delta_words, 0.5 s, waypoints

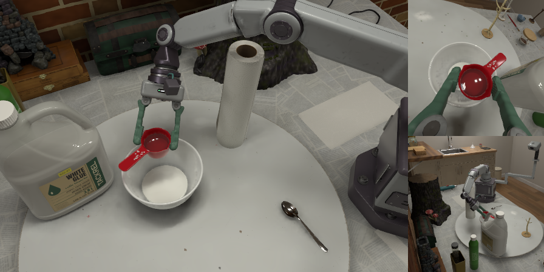R -97 638 482, -15 67 -72, -99 -12 9, 60. Camera 777, 1 79 61, 100 -1 0

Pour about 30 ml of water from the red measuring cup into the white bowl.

R left 2 up 1 near 9 tipaway 11 ccw 4 tipleft 6 close 10
